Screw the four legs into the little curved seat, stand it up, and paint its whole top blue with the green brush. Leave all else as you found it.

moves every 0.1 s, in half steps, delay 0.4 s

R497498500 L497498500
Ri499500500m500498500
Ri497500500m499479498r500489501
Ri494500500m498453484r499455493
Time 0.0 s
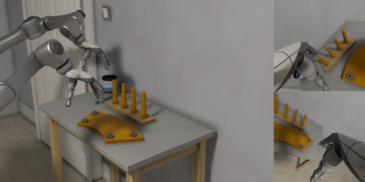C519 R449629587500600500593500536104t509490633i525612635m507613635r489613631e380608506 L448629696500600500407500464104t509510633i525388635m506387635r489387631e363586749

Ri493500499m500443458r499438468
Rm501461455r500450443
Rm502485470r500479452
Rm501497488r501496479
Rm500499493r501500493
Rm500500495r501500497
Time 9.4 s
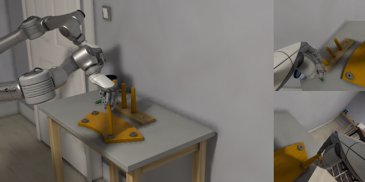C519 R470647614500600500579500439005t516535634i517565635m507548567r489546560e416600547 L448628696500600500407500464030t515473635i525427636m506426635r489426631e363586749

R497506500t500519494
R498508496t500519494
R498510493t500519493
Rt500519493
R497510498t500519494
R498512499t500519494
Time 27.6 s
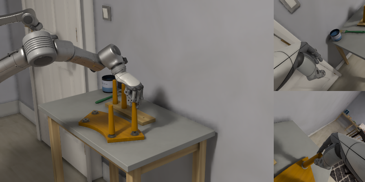C519 R496647621500600501579500438005t516536634i518566636m507548568r489547560e414574573 L375630792500600500407500464030t515473635i525427636m506426635r489426631e266593784

R500498493
R500500493
R501502496
R500504497
R498504499
R498504499
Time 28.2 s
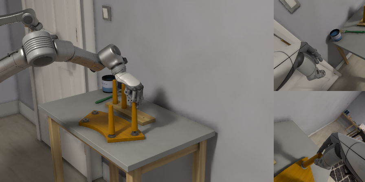C519 R496647620500600500579500439005t516536634i518566636m507548568r489547560e414574572 L375630792500600500407500464030t515473635i525427636m506426635r489426631e266593784

R498504499t505521493
R498504499
R497504500t505521493
Rt506522492i502480492
Rt506522492
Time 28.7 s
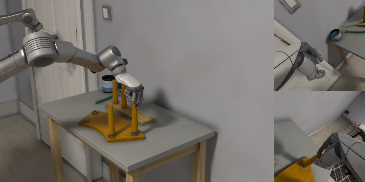C519 R496649620500600500579500439005t516536634i518566636m507548568r489547560e415575572 L375630792500600500407500464030t515473635i525427636m506426635r489426631e266593784

Rt506521492
Rt506521492
R498502496500504500500t506521493
R500502497500540500500t506521493e510506553
R500502497499584502500t506521493
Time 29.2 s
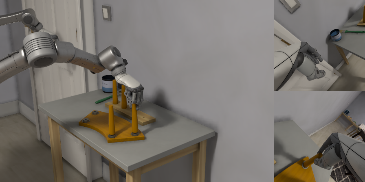C519 R496649621500600500579500439005t516536634i517566635m507548568r489547560e415575572 L375630792500600500407500464030t515473635i525427636m506426635r489426631e266593784

R498502499499610502500t506521493
R498502499500614500500t506521493
R498502499500602500500t506522493e522566617
R498502499499588502500t506521493
R498502499499576502500t505519494i503483494
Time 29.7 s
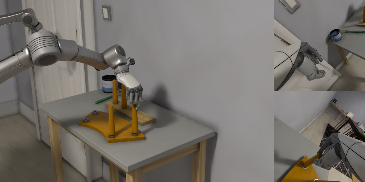C519 R496649621500600500552500414006t516535634i517566635m507548568r489547560e416576581 L375630792500600500407500464030t515473635i525427636m506426635r489426631e266594784

R497502498499552502500t502508498i501493498
Rt500499500i500499500
R495502496500506500500i500500499
Rt500499500i500500499
Rt500499500i500501500
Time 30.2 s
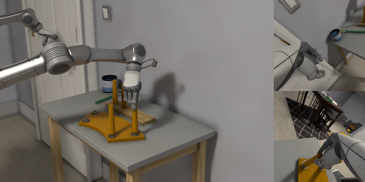C519 R496649621500600500472500404006t516535634i517566635m507548568r489547560e422595610 L375630792500600500407500464030t515473635i525427636m506426635r489426631e266593784

Rt500498500i500502501
R497490498t499494499i500506500m500500502r500499502
R497478498t499495500m500499505r500498506
R494462498m500499504r500497507
R493450500m500499508r500498507e489504537
